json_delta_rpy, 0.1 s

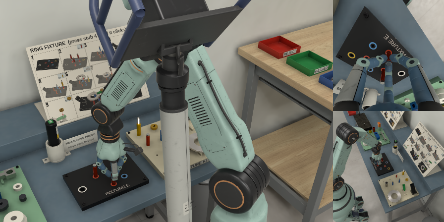R 368 166 42, 0 0 -100, -24 97 0, 8, tips 0 -12 146, 11 5 146, -10 6 146. Base. Camera -555 562 978, 69 -45 -57, -53 -85 2

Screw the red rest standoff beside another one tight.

{"arm": {"position": {"x": 0.0, "y": 0.0, "z": -0.5}, "rotation": {"roll": 0.0, "pitch": 0.0, "yaw": -11.4}, "grip": 0.00, "thumb": {"thumb_x": 0.0, "thumb_y": 1.5, "thumb_z": -1.0}, "index": {"index_x": -1.5, "index_y": -1.0, "index_z": -1.5}, "middle": {"middle_x": 1.6, "middle_y": -1.0, "middle_z": -1.5}}}
